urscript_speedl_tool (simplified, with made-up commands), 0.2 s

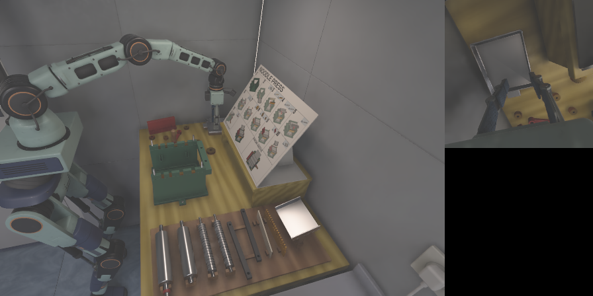R -12 643 1032, -1 100 0, 18 0 -98, 56. Base. Camera 700, 3 62 79, 100 -4 0

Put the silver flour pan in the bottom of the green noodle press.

speedl(in_tool([-0.102, -0.055, 0.000, 0.00, 0.00, 0.00]), a=5)
rq_move(151)
set_base([0.000, 0.000, 0.00])
